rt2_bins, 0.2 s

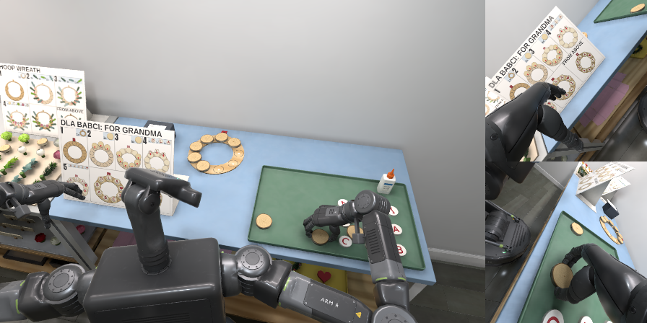R 240 -465 20, 0 0 -100, 46 89 0, 50, tips 15 13 125, 23 78 125, 6 78 125, -10 42 56, -22 42 51. L 338 308 146, 3 -3 -100, -79 61 -4, 96, tips 15 12 123, 21 -106 124, 4 -106 125, -13 -107 122, -28 -104 102. Base. Camera -246 -168 880, 70 -7 -71, -11 -99 -1

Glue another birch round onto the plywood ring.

0 129 129 139 128 128 128 162 128 128 128 128 128 128 128 128 128 128 128 128 128 128 128 128 128 128 128 128 128 0 128 128 128 128 128 128 128 128 128 128 128 128 128 128 128 128 128 128
